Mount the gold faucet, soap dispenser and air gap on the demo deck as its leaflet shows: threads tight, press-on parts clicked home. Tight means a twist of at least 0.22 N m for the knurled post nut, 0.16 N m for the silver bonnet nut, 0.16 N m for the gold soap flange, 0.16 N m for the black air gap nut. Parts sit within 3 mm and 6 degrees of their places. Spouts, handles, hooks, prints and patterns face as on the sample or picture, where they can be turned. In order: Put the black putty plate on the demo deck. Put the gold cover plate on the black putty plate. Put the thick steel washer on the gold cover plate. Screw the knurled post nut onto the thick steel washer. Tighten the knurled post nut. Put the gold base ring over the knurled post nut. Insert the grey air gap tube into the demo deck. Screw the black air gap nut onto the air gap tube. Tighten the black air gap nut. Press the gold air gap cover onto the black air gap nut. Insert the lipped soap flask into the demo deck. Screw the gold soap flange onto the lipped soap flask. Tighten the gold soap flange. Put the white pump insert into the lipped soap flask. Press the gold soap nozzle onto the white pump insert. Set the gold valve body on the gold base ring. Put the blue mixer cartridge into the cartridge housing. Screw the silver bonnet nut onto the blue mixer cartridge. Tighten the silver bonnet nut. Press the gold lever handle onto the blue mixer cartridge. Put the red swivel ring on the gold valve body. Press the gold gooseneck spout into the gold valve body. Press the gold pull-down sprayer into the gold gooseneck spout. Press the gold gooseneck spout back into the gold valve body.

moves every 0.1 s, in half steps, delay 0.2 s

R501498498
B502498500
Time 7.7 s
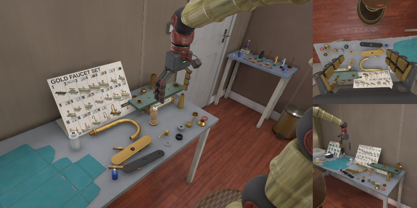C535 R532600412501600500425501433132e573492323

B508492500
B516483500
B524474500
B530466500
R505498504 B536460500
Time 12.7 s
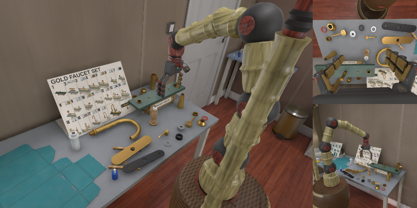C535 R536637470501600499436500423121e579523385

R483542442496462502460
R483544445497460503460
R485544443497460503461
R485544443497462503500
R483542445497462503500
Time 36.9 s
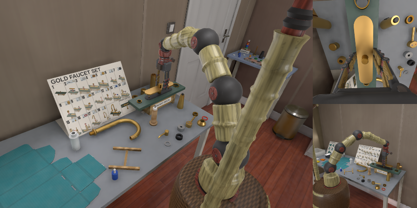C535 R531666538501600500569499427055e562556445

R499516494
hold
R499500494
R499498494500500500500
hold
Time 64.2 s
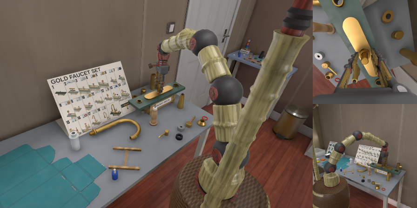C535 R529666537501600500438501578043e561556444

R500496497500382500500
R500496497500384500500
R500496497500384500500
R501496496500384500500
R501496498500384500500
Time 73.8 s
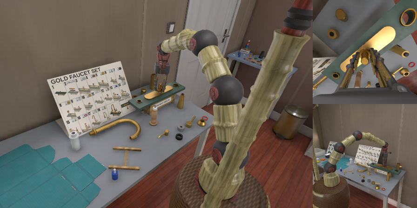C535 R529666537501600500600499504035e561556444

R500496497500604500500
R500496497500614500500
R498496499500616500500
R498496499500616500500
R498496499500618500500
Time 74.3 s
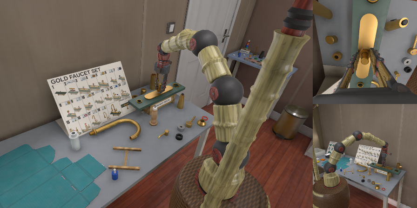C535 R529666537501600500567499425035e561557444

R498496499500618500500
R498496499500616500500
R500496497501616498500
R500496497501616498500
R500496497502618501500
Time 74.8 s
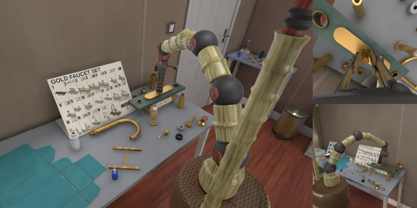C535 R529666537501600500470500404035e561557444

R500496497502618501500
R500496497502616501500
R498496499500616500500
R498496499501616498500
R500496497501616498500
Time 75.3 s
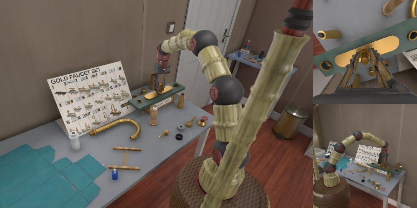C535 R529667537501600499401501486035e561557444

R500496497503616500500
R500496497501618498500
R500496497500618500500
R500496497500616500500
R500496497500616500500
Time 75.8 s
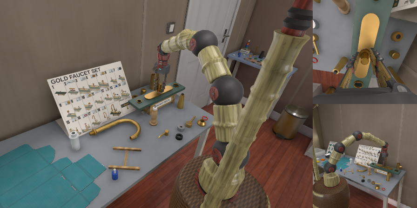C535 R529667537501600500437501578035e561557444

R500496497500616500504
R500496497500618500500
R500496497500618500500
R500496497500616500500
R500496497500612500510
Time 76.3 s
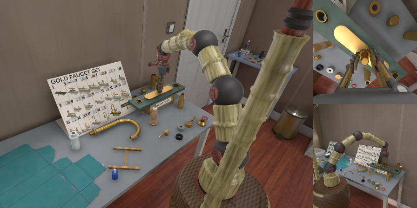C535 R529667537501600500524500597035e561557444

R500496497500596500509
R500496497501570498500
R500496497501516498500
R500496497500464500500
R500498497500420500500
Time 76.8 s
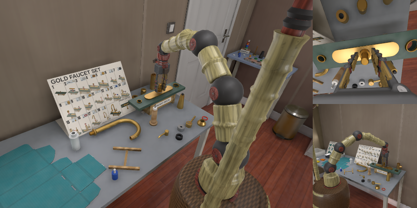C535 R529667537501600500579499561044e561557444

R500498497500396500500
R500496497500386500500
R500494497500384500500
R501496496500384500500
R501496496500384500500
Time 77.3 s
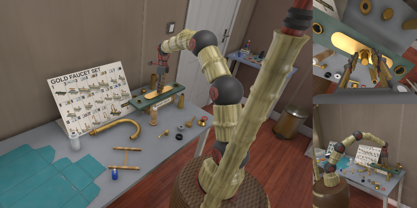C535 R529667537501600500506500600044e561557444

R500496497500384500500
R500496497500382500500
R500498497500382500500
R500496497500384500500
R501496498500384500500
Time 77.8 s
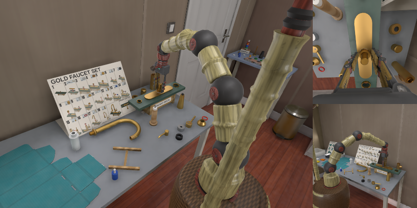C535 R529667537501600500412501547044e561557444

R500496497500384500500
R500496497500384500500
R500496497500384500500
R500496497500384500500
R501496496501384498500
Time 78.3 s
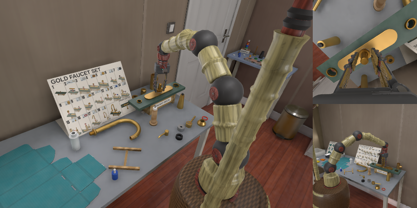C535 R529667537501600500409501458044e561557444

R500496497501384498500
R500496497500384500500
R500498497500382500500
R501496498500382500500
R501496496500384500500
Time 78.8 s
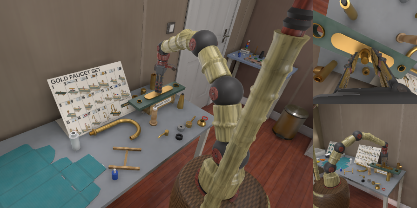C535 R529667537501600500499500400044e561557444

R500496497500384500500
R500496497500384500500
R500496497500384500485
R500496497500384500500
R501496496500386500500
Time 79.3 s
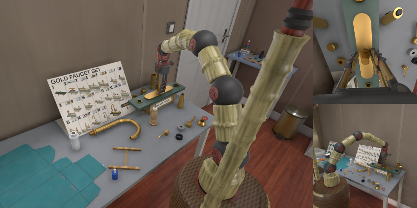C535 R529667537501600500585499447044e561557444

R500496497500404500500
R500496497500428500500
R500496497500460500500
R500496497502484501500
hold
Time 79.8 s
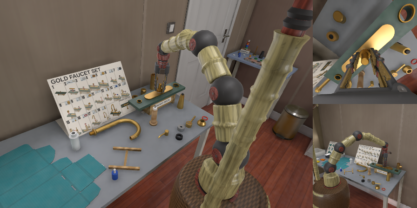C535 R529667537501600500600499509035e561557444

R500496497500500500492
hold
hold
R500496497500524500500
R500496497500550500500
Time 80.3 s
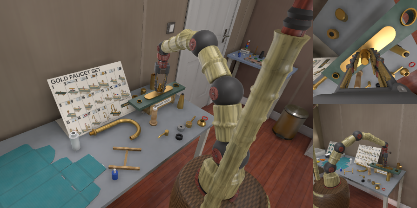C535 R529667537501600500600499509035e561557444

R500496497502578501500
R500496497502596501500
R500496497500606500500
R498496499500608500500
R498496499500608500500
